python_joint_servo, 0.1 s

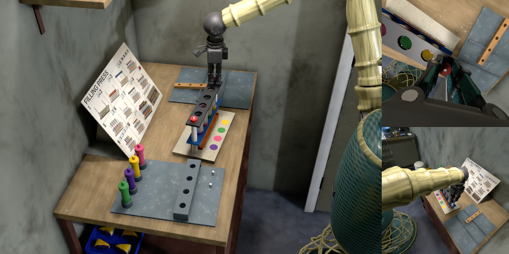R joints 163 26 9 104 -30 -65 5, 682 -341 199, 0 0 -100, 17 -99 0, 22. Torso joints 476. Camera 405 997 1140, 21 -72 -66, -97 -25 -3
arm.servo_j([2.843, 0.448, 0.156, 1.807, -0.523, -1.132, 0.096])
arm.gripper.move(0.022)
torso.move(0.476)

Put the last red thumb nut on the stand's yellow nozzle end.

arm.servo_j([2.844, 0.449, 0.155, 1.808, -0.523, -1.132, 0.095])
arm.gripper.move(0.037)
